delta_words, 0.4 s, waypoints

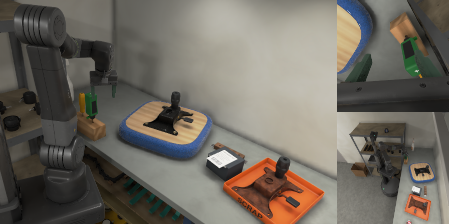R -243 535 1105, -8 97 25, -94 1 -33, 78. Base. Camera 1711, 4 47 88, 100 -9 0

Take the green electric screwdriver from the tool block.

R left 35 up 9 near 11 tipaway 3 ccw 9 tipleft 1 B500500500
